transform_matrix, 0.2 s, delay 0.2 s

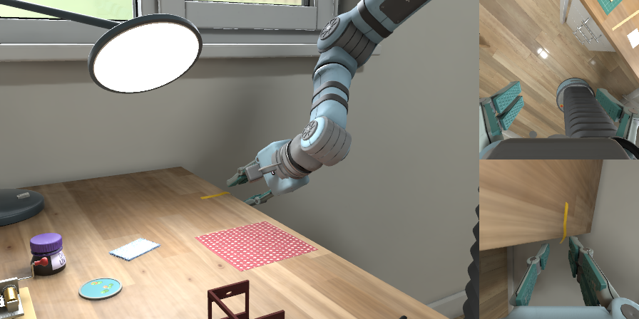R 26 -595 10, -48 -68 -55, -31 -45 83, 35. L 553 212 236, 0 0 -100, 0 -100 0, 120. Camera 873 -375 287, -94 -26 -24, -26 96 0
right matrix: 0.820 -0.314 -0.479 0.026 -0.573 -0.454 -0.682 -0.595 -0.003 0.834 -0.552 0.010; gripper: 0.035
left matrix: 1.000 0.000 -0.001 0.553 0.000 -1.000 0.000 0.212 -0.001 0.000 -1.000 0.236; gripper: 0.120

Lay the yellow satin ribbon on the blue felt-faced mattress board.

right matrix: 0.820 -0.314 -0.478 0.019 -0.572 -0.454 -0.683 -0.607 -0.003 0.834 -0.552 0.002; gripper: 0.040
